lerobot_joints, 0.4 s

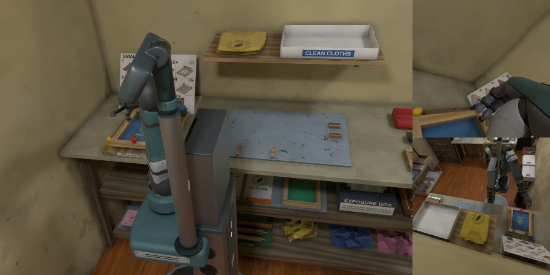R joints 54 -13 137 -1 0, 341 -356 205, 20 -27 -94, 56 -76 34, 45, tips 15 17 124, 21 77 125, 4 77 125. Torso joints 505. Base. Camera -343 887 1004, 22 -79 -57, -97 -22 -7
{"j1.pos": 53.6, "j2.pos": -12.9, "j3.pos": 136.6, "j4.pos": -0.7, "j5.pos": 0.1, "grip.pos": 47, "thumb_x.pos": 15.1, "thumb_y.pos": 17.0, "thumb_z.pos": 124.0, "index_x.pos": 20.8, "index_y.pos": 76.9, "index_z.pos": 125.1, "middle_x.pos": 3.9, "middle_y.pos": 77.2, "middle_z.pos": 125.5, "t1.pos": 505.0, "forward.pos": 0.0, "left.pos": 0.0, "turn_left.pos": 0.0}

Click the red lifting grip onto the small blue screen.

{"done": true}
